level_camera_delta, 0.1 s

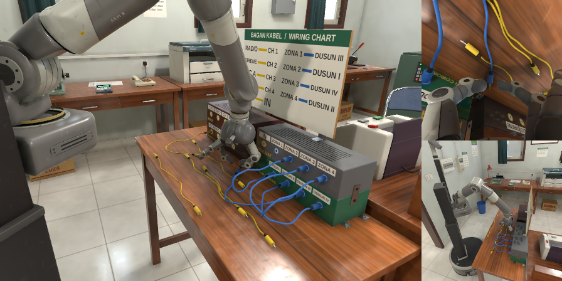R 92 445 894, 0 99 16, -90 -7 43, 19, tips 0 -22 158, 30 125 157, 0 20 160, -30 122 159. Base. Camera 494, 0 37 93, 100 0 0

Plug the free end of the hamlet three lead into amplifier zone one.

R499511500500500500499t500500500i500500500m500500500r500504496 B500500500
